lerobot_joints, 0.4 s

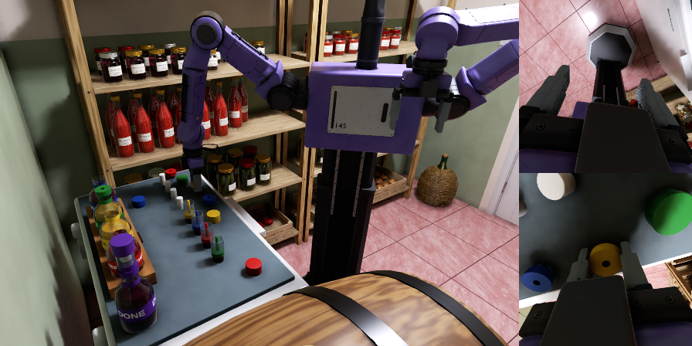R joints 162 42 -73 126 39 -13 -51, 121 -552 892, 0 0 -100, -85 -53 0, 41. L joints 155 39 65 122 -7 -103 101, 321 102 1239, 0 0 -100, 0 -100 0, 94. Torso joints 824. Base. Camera 1154 -123 1522, -87 -16 -47, -18 98 0
{"right_j1.pos": 161.8, "right_j2.pos": 41.9, "right_j3.pos": -73.3, "right_j4.pos": 125.9, "right_j5.pos": 38.9, "right_j6.pos": -13.3, "right_j7.pos": -51.0, "right_grip.pos": 43, "left_j1.pos": 155.2, "left_j2.pos": 39.3, "left_j3.pos": 64.7, "left_j4.pos": 122.1, "left_j5.pos": -6.8, "left_j6.pos": -102.7, "left_j7.pos": 100.9, "left_grip.pos": 100, "t1.pos": 823.8, "forward.pos": 0.0, "left.pos": 0.0, "turn_left.pos": 0.0}

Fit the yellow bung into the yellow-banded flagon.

{"right_j1.pos": 153.1, "right_j2.pos": 27.8, "right_j3.pos": -65.1, "right_j4.pos": 123.7, "right_j5.pos": 41.7, "right_j6.pos": -28.3, "right_j7.pos": -35.3, "right_grip.pos": 21, "left_j1.pos": 155.1, "left_j2.pos": 39.0, "left_j3.pos": 64.8, "left_j4.pos": 122.0, "left_j5.pos": -6.8, "left_j6.pos": -102.6, "left_j7.pos": 100.9, "left_grip.pos": 100, "t1.pos": 823.8, "forward.pos": 0.0, "left.pos": 0.0, "turn_left.pos": 0.0}
